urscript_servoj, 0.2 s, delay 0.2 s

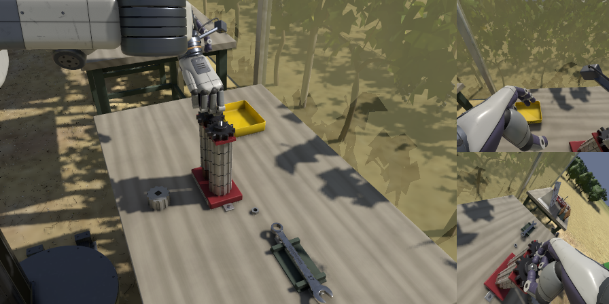R joints 91 25 -108 96 72 -105 151, 538 -167 217, 0 0 -100, 17 -99 0, 5, tips 18 32 105, 18 60 107, 7 43 72, -10 41 64, -21 39 58. L joints 33 16 -30 115 20 -86 68, 574 40 292, 15 -56 -82, -97 -26 0, 72, tips 15 -3 124, 24 -90 125, 6 -90 125, -10 -40 66, -21 -39 60. Torso joints 768. Base. Camera 274 -877 677, 32 73 -61, 92 -40 1
servoj([1.5871, 0.4293, -1.8780, 1.6670, 1.2509, -1.8398, 2.6400]) # right
rq_move(242) # right
set_thumb([0.018, 0.032, 0.105]) # right
set_index([0.018, 0.060, 0.107]) # right
set_middle([0.007, 0.043, 0.072]) # right
set_ring([-0.010, 0.041, 0.064]) # right
set_little([-0.021, 0.039, 0.058]) # right
servoj([0.5760, 0.2759, -0.5202, 2.0095, 0.3557, -1.4977, 1.1853]) # left
rq_move(64) # left
set_thumb([0.015, -0.003, 0.124]) # left
set_index([0.024, -0.090, 0.125]) # left
set_middle([0.006, -0.090, 0.125]) # left
set_ring([-0.010, -0.040, 0.066]) # left
set_little([-0.021, -0.039, 0.060]) # left
set_torso([0.768])
set_base([0.000, 0.000, 0.0000])

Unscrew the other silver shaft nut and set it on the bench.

servoj([1.6743, 0.5237, -1.9844, 1.8649, 1.0613, -1.6255, 2.3143]) # right
rq_move(255) # right
set_thumb([0.019, 0.039, 0.103]) # right
set_index([0.019, 0.052, 0.105]) # right
set_middle([0.007, 0.043, 0.068]) # right
set_ring([-0.010, 0.041, 0.061]) # right
set_little([-0.020, 0.040, 0.055]) # right
servoj([0.5820, 0.2727, -0.5190, 2.0082, 0.3575, -1.5048, 1.1850]) # left
set_middle([0.006, -0.089, 0.125]) # left
set_little([-0.020, -0.039, 0.060]) # left
set_torso([0.765])
set_base([0.000, 0.000, 0.0001])
